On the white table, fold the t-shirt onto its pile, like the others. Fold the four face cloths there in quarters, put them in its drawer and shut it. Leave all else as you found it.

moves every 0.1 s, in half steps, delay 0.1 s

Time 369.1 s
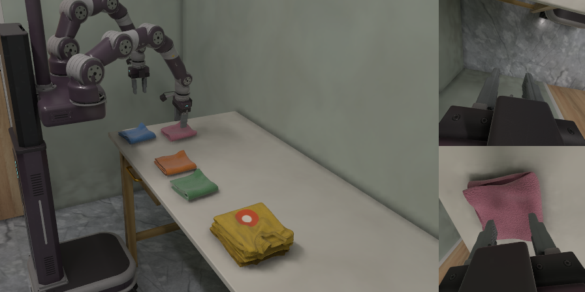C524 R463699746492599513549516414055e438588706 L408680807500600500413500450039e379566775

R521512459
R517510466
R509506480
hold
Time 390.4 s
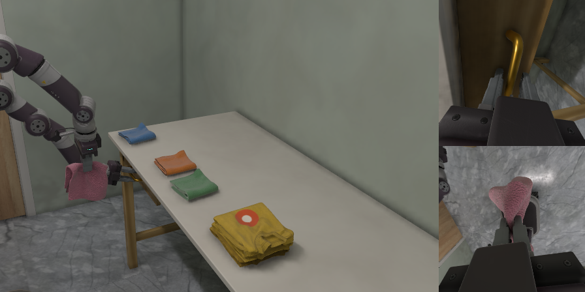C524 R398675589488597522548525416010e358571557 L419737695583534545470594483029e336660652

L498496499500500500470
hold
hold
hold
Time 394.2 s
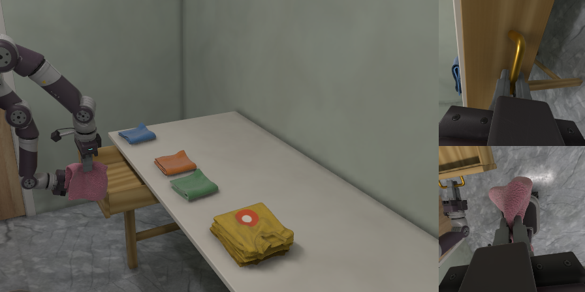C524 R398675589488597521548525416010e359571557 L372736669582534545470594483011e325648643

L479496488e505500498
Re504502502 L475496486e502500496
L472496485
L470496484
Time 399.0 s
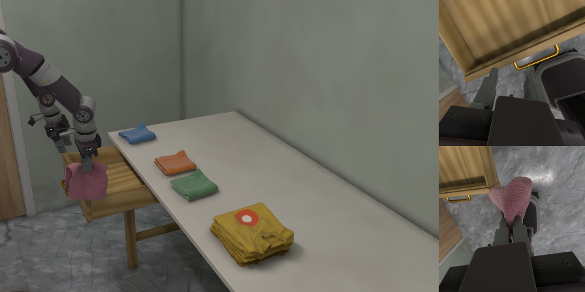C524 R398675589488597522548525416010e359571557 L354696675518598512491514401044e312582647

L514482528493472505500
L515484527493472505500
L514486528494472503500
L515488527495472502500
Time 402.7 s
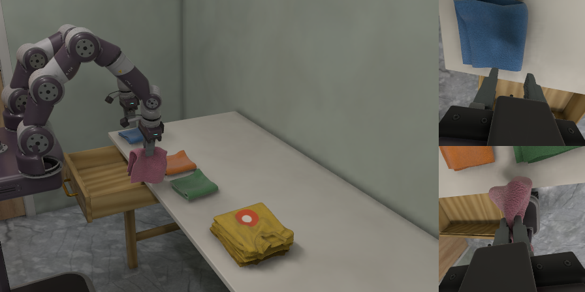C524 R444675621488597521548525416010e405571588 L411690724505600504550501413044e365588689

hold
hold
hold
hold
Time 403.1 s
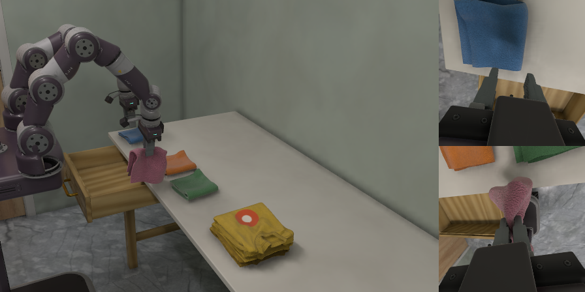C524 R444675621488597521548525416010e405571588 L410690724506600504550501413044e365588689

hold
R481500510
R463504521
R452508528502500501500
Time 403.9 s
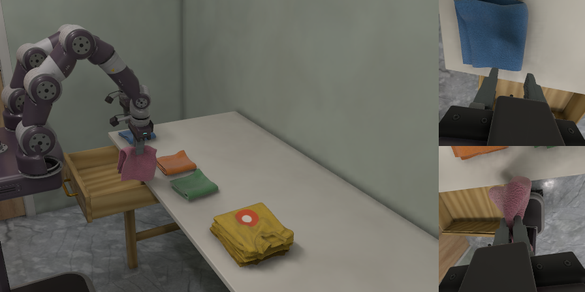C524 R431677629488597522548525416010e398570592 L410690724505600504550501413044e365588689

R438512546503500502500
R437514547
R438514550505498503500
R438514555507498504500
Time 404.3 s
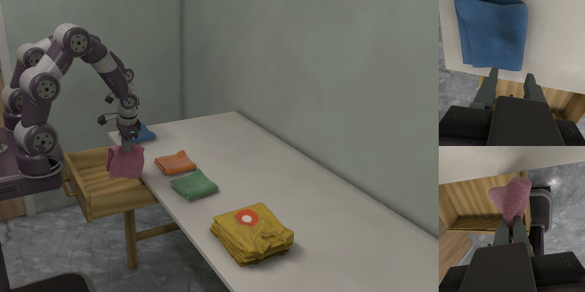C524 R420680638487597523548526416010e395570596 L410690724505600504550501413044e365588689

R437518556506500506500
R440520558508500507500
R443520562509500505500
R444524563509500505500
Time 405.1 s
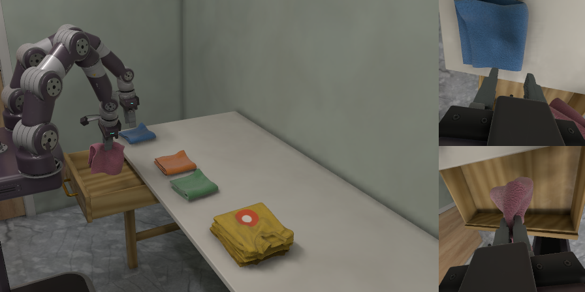C524 R396691663482594529547534419010e389578613 L410690724506600504550501413044e365588689

R464536556511500504500
R468538553510500506500
R471538548509500505500
R473538544509500505500
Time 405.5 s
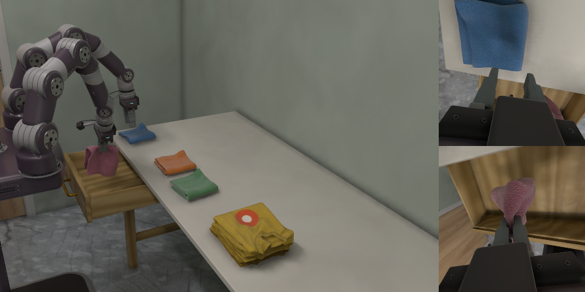C524 R389699675480592534546540420010e387587622 L410690724506600504550501413044e365588689

R477536542510500503500
R479532538510500503500
R483528531507500504500
R489516519505500503500
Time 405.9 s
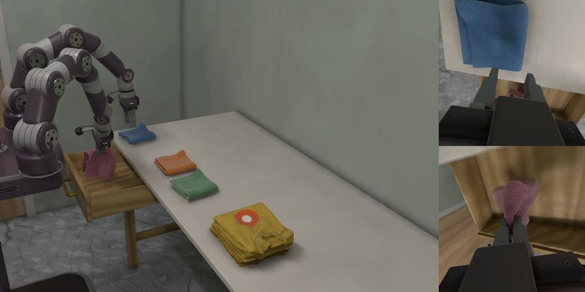C524 R383707684478590539545545422010e386596628 L410690724506600504550501413044e365588689

hold
hold
hold
hold
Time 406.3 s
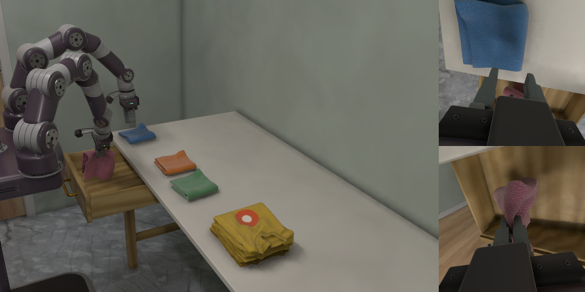C524 R382710687477589540544546423010e385599629 L410690724506600504550501413044e365588689

hold
hold
R501498498
hold
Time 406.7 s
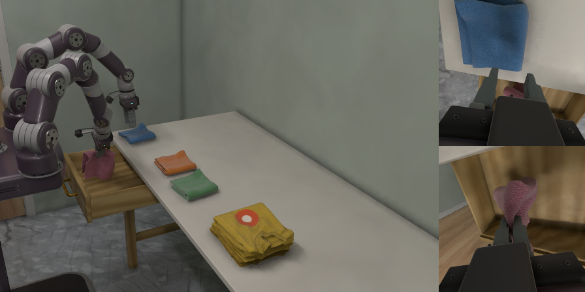C524 R382710687477589540544546423010e385599629 L410690724506600504550501413044e365588689

hold
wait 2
R503508495
R506518490
R509524484
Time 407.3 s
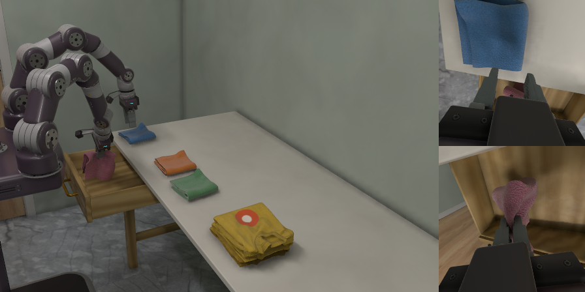C524 R383711686476589540544546423010e386600629 L410690724506600504550501413044e365588689

R508524482
R509526480
R511526476
R515526474501500498500
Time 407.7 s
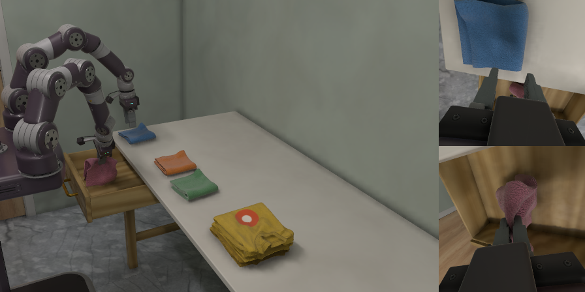C524 R385718682476589540544547423010e388605628 L410690724506600504550501413044e365588689

R517526470499500497500
R517524469498500499500
R519524465497500498500
R519524465497500498500
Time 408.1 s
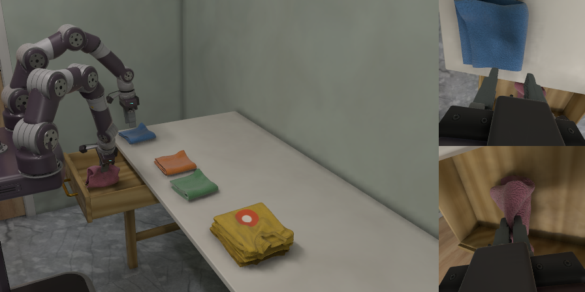C524 R389724676477589539545545423010e391609626 L410690724506600504550501413044e365588689

R519524465495500497500
R518524464493500496500
R518524464494502494500
R518524464494502494500
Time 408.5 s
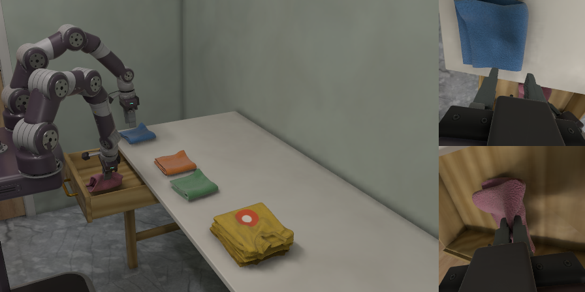C524 R393728670479591535546541421010e393611625 L410690724506600504550501413044e365588689

R517522469493500496500
R517520469491500495500
R517518469488500493500
R516518468488500493500
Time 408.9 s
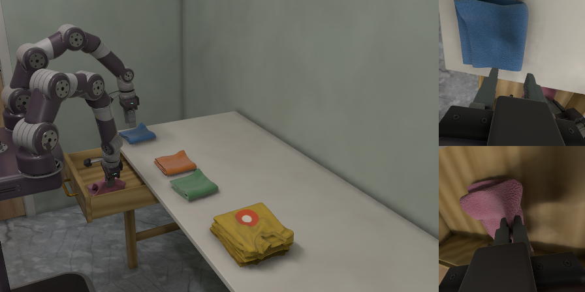C524 R396733663482594530547535419010e395614624 L410690724506600504550501413044e365588689

R514516471489500491500
R513514473490500492500
R511510476490500494500
R508504486
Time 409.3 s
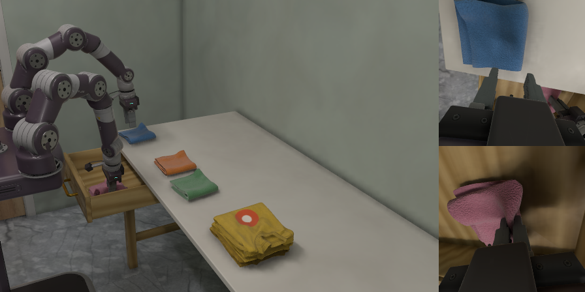C524 R399737657487596523548527417010e397615625 L410690724506600504550501413044e365588689

R501502494
hold
hold
hold
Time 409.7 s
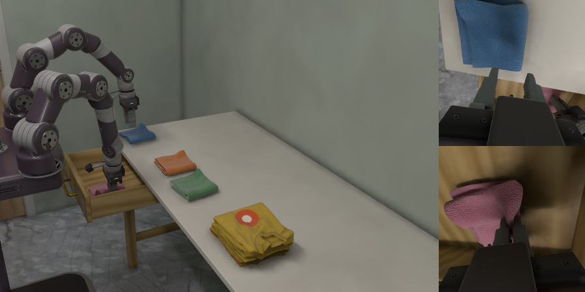C524 R400737656487597521548525416010e398615626 L410690724506600504550501413044e365588689

R499498497498500499500
R500498496498500499510
R501498494500500500504
R502496492500500500509
R502496492
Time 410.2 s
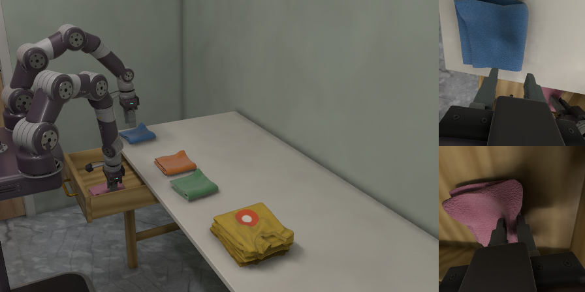C524 R400737656487597521548525416015e398614626 L410690724506600504550501413044e365588689

R502496492501500498518
R502496492
R504494493500500500514
R504496493
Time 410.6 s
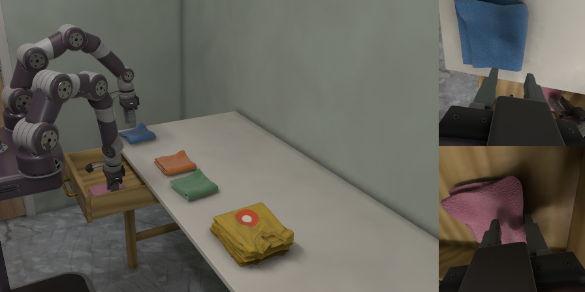C524 R401736655488597521549524416040e398614625 L410690724506600504550501413044e365588689

R503490490
R503480490
R504470489
R504462489
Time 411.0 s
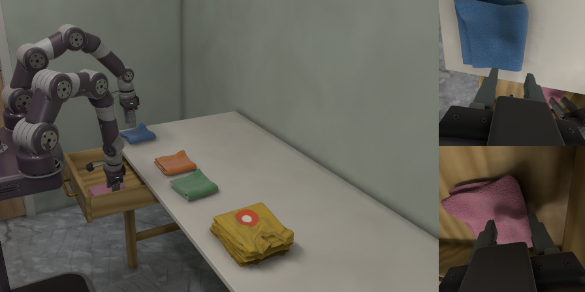C524 R402734653488597521549524416054e399612624 L410690724506600504550501413044e365588689

R505458491
R502458492
R501456494
R500456496
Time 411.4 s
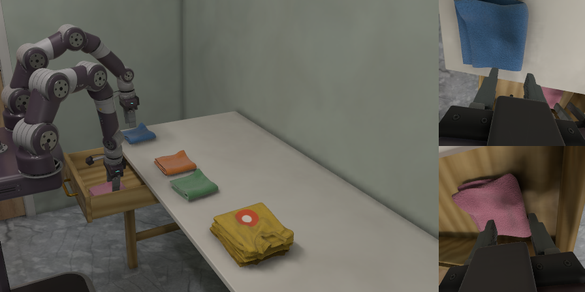C524 R403725652488597521548525416054e399601621 L410690724506600504550501413044e365588689

R499460497e503462504 Le500502500
R498466499
R497476501
R498488499
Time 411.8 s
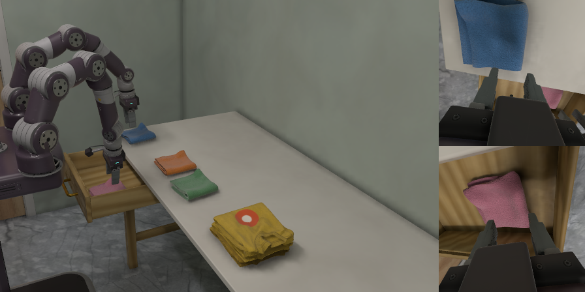C524 R403717651488597521548524416054e398595621 L410690724506600504550501413044e365588689

hold
hold
hold
R508480498 L501500498
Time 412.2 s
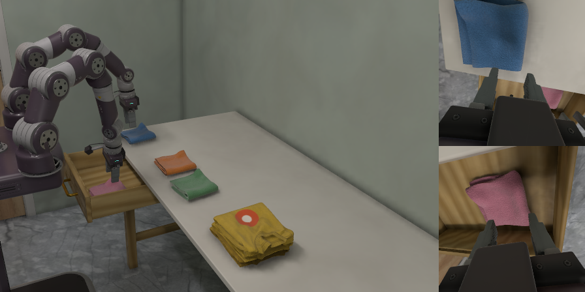C524 R403716652488597521548524416054e398594621 L410690724506600504550501413044e365588689

R518462496498500499500 L504504500502498501500
R524452495 L506506501503498504500
R528450495498500499500 L508506502503498504503
R535448494498500499500 L508504502
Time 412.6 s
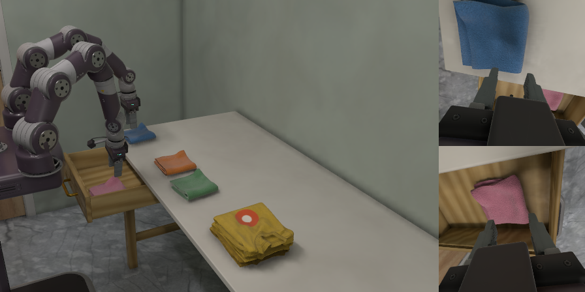C524 R408707651488597520549523416054e400586618 L412691725504600505551503414046e367590689

R542448494497500498500 L508506502503498504503
R550454496 L507508504503498504500
R559460496497500498500 L510510503503496504500
R570468498497500498500 L510510503
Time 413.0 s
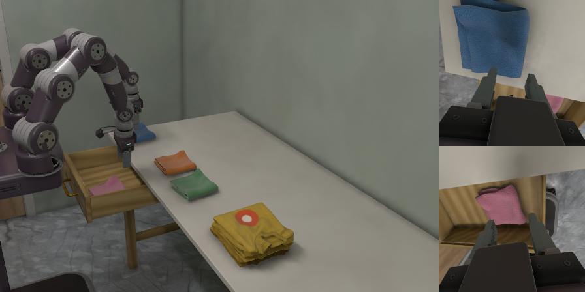C524 R417698651489598519549522416054e402581615 L413693726501600507552505415049e369592690

R576474499497500498500 L510508503503498502503
R583482503 L510508503503498504500
R584488505497500496500 L510508503503496504500
R584492505 L509510505503496504500
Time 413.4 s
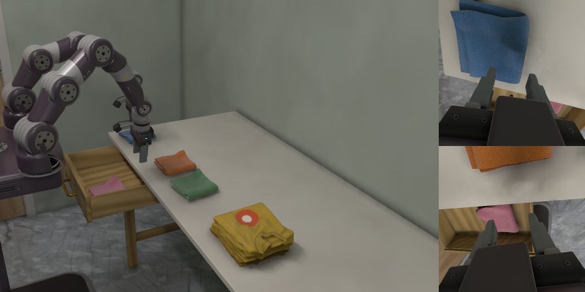C524 R436693651490598517549519415054e410583612 L416695727498600508554508416052e373595690

R582496509497500498500 L509510505503498504500
R578502511 L510508503503498504500
R573506513497500496500 L510508503503498502503
R568510513 L508508502503498502500
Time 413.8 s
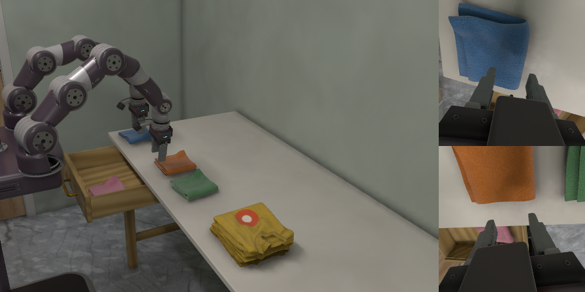C524 R453693654491599514549517415054e418590613 L418698728495599510555511417055e375599691

R562516516 L508508502503498504500
R557520518499502497500 L507506504503498504500
R549524518 L505508503503498504500
R542526519499500497500 L505506503502498501500
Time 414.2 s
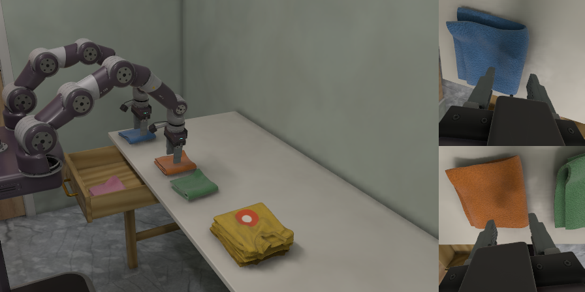C524 R464697657491599513549516414054e423598614 L420700729493599511556513418055e377601691

R535524515 L504504500502498501500
R520514509
R505504503 L500498500
L498498499
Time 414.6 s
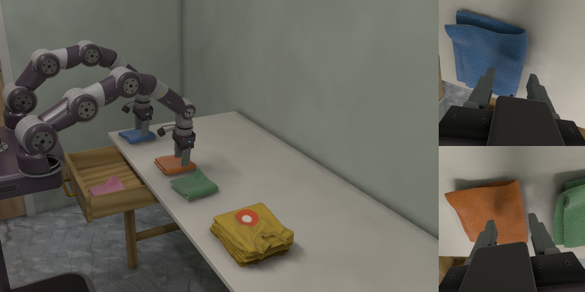C524 R471701659492599513549515414054e428608617 L421701729492599512557515419055e378603691

hold
hold
hold
R499508497 L498508499
R499516497 L498516499
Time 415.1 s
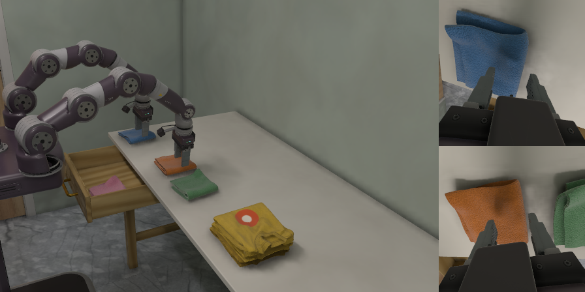C524 R470701659492599513549515414054e427608617 L421701729492599512557515419055e378603691

R500520496 L498520499
R498520495 L499518497
R498520495 L499520497
R498518495 L499518497
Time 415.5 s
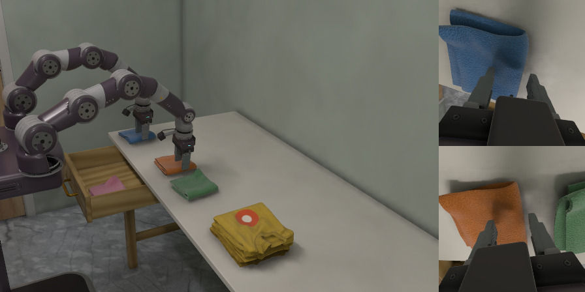C524 R470706659492599513549515414054e429611617 L421705729492599512557515419055e380607692

R497514496 L498514499
R497510496 L498510499
R498508499 L498508499
R498508499 L498508499
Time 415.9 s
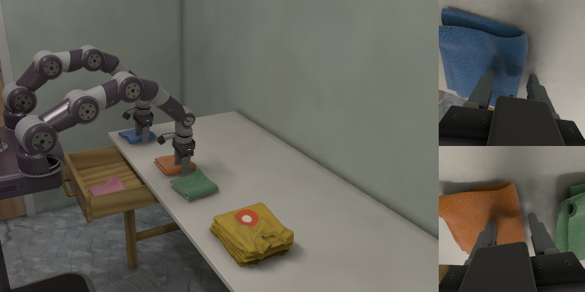C524 R470709658492599513549515414054e429612617 L421708729492599512557515419055e380608693

R498508499 L498508499
R498508499 L498508499
R498506499 L498508499
L498506499
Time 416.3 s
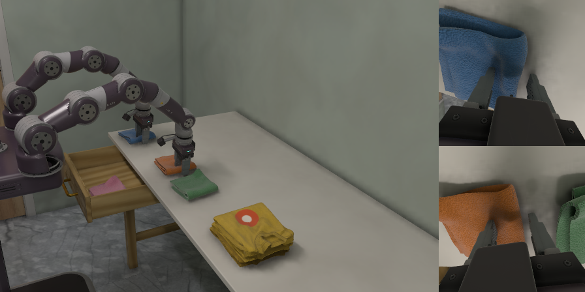C524 R470710659492599513549515414054e429613617 L421710729492599512557515419055e381609693

hold
hold
R496504503500500500495 L496504503502500501494
R494504506503500502490 L493504505503500504489
R494504506 L492504507503500504500
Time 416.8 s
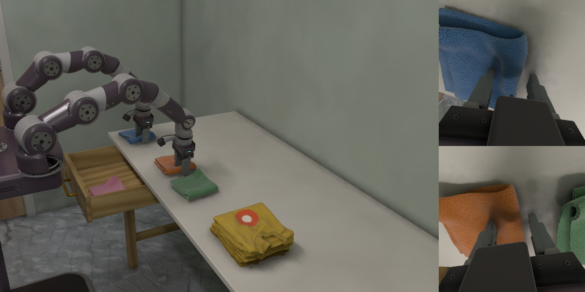C524 R470710659492599514549516414053e429614617 L421710730491599514557516419054e381609693

R495504504503500502495 L493504505503500502485
R493502505503500502500 L494504506503500502500
R494502503505500503495 L495504504503500502490
R495504504504500505500 L495504502504500505500
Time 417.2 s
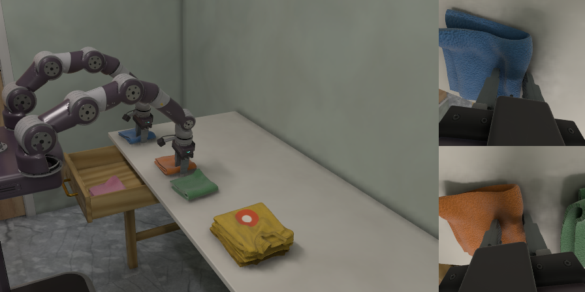C524 R469710660490598518549520415035e430613617 L420710731489598517556520420035e381610692

R495504504504500505495 L495504502504500505494
R494504506505500503500 L494504503504500505500
R494502506507500504495 L493504505507500504494
R494502506505500503500 L493504505505500503500
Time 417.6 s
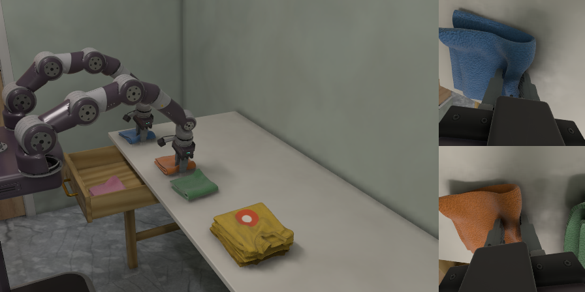C524 R469710661488597522548525416026e430614616 L419710732486597521556525421025e382610691

R495502504503500502494 L494504503501500503494
R494502506 L493504505
R493502505500500500492 L493504505500500500493
R493502505 L493504505
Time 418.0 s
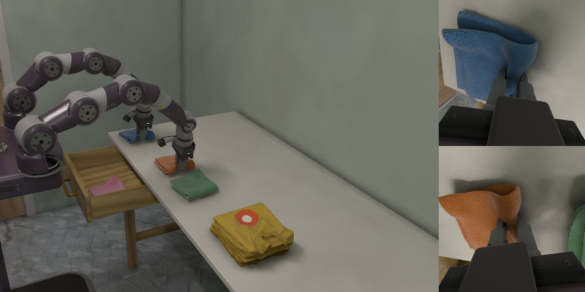C524 R469710662487596524548528417018e430614616 L419709733484596522555527421019e382610692

R493504505
R495504504 L495504504
hold
hold
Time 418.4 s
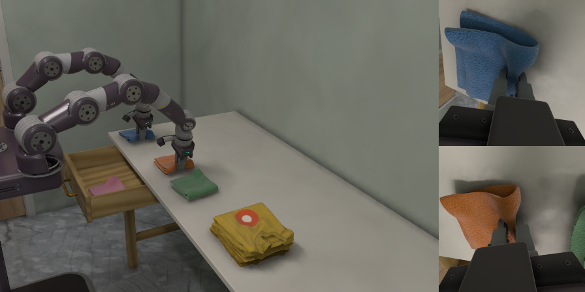C524 R468710663487596524548527417017e430614616 L418709733485596523555527421018e382610692

R497504501500500500492 L496504500500500500490
hold
R497506501499500502493
R496506503 L495508502499500502500
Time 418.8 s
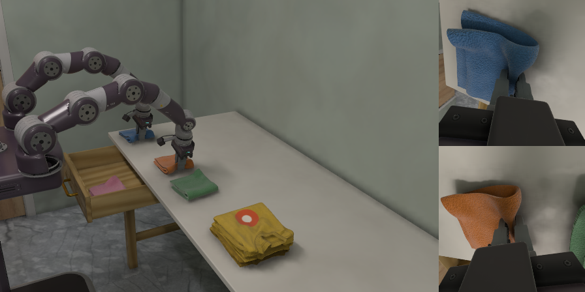C524 R468710663487596524548527417014e430614616 L418709733485596523556528422015e382610692

R497506501500500500494 L496506500499500502492
R497508501500500500494 L496506500
R498508499500500500494
hold
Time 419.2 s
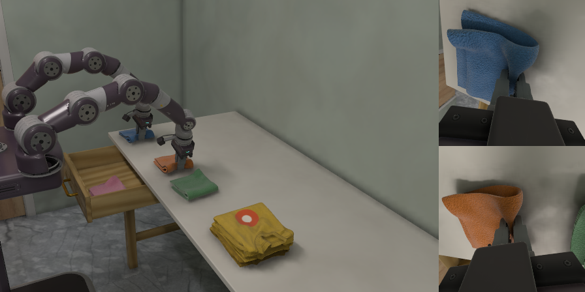C524 R468709663486596524548528417011e430614617 L418709733485596523555528421014e382610692

hold
hold
R496498500 L495498502500502500500
R493488501501500498500 L492488502
R490480501 L491478504501502498500
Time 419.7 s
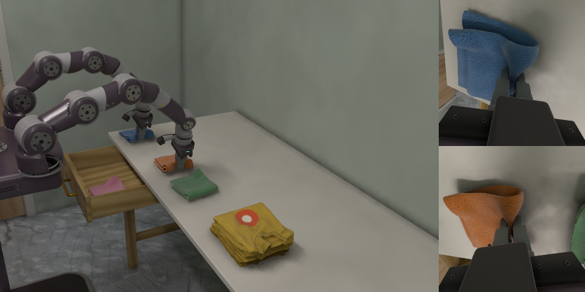C524 R468709663486596524548528417010e430613616 L418708734485596523555528421013e381610692

R489470503502500497500 L489472503501502498500
R487466502 L491466504501502498500
R488464500502500497500 L492464502501502498500
R491466500 L492466502502502497500
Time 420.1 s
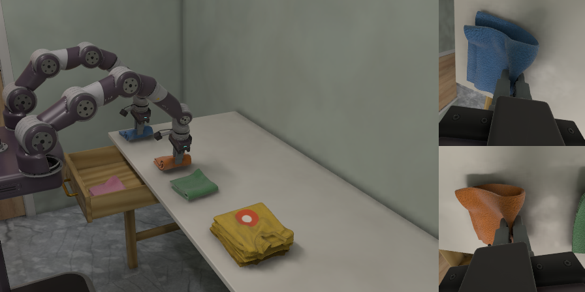C524 R466703664489596525548527417010e427607616 L417703735487596524554527420012e379605691

R490466501501500498500 L495466502502504497500
R490470501501500498500 L495470502
R491476500 L493476501
R496484500503500499500 L496486500502500501500
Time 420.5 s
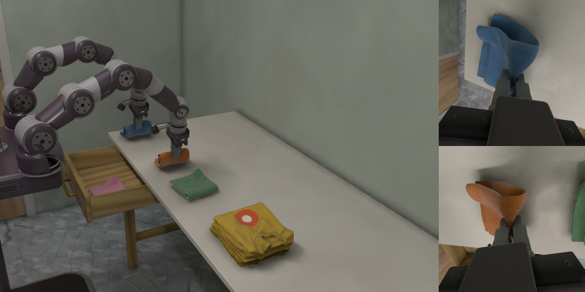C524 R464696664491596526549527417010e424600615 L415696735489596525553527420012e375598690

hold
hold
L498498499
hold
hold
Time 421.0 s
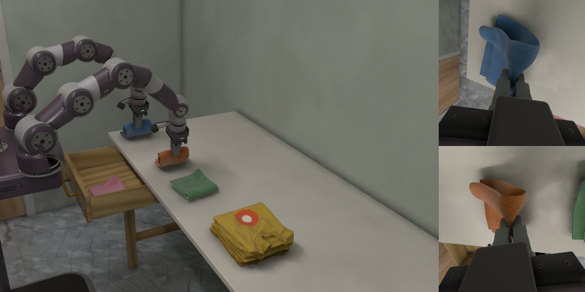C524 R464696664491596526549528417010e424600615 L415695736489596526553528420012e375598690

hold
L498498499
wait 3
R496490500 L495482502501502498500
R493482501 L491468504
R490476501 L488458505501502498500
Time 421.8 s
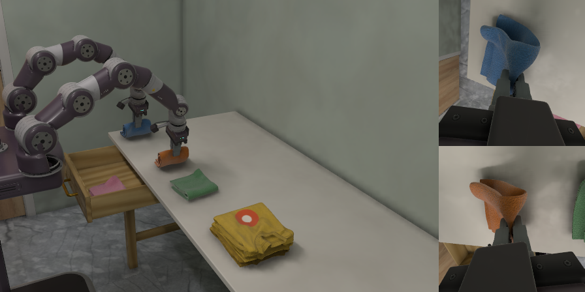C524 R463694664491596526549528417010e423598614 L415693736490596526553527419012e374596689

R488474500 L486456504502502497500
R487472502 L482454499
R487472502 L478454495503502499500
R487470499 L470458488502502501500
